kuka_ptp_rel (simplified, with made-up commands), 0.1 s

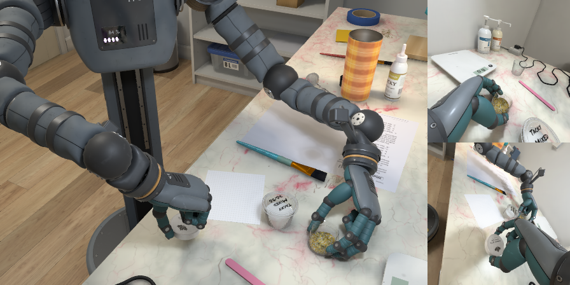R joints 82 13 -87 53 117 -68 -66, 506 26 45, 0 0 -100, -14 99 0, 28, tips 14 18 124, 26 76 126, 6 45 62, -10 43 56, -22 42 51. L joints 31 31 0 66 73 -60 5, 579 250 19, 15 -74 -66, -99 -17 -3, 42, tips 15 -17 125, 24 -74 125, 7 -75 125, -10 -42 57, -22 -41 51. Torso joints 619. Camera 1021 -64 594, -78 21 -59, 28 96 -2

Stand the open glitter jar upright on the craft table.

R: GRIP(13.4)
R: SET_thumb({thumb_x 2.2, thumb_y 10.4, thumb_z -8.1})
R: SET_index({index_x 1.8, index_y -10.9, index_z -8.3})
L: GRIP(52.4)
L: SET_thumb({thumb_x -1.0, thumb_y 11.0, thumb_z 1.0})
L: SET_index({index_x 0.8, index_y -6.3, index_z 0.1})
L: SET_middle({middle_x 0.2, middle_y -7.2, middle_z 1.1})
L: SET_ring({ring_x 0.0, ring_y 0.1, ring_z 2.4})
L: SET_little({little_x -0.1, little_y 0.0, little_z 2.2})
